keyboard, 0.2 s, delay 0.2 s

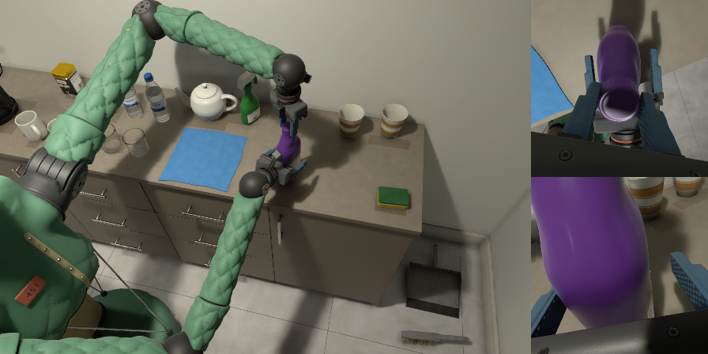R 25 1002 816, 52 35 78, 84 -1 -55, 99. L 23 864 817, -1 100 0, 61 0 -79, 38. Camera 1123, -4 80 59, 100 5 0

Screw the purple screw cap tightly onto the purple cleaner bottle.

R> a7 r5 s11 q2 L> d6 w15 e1 x10
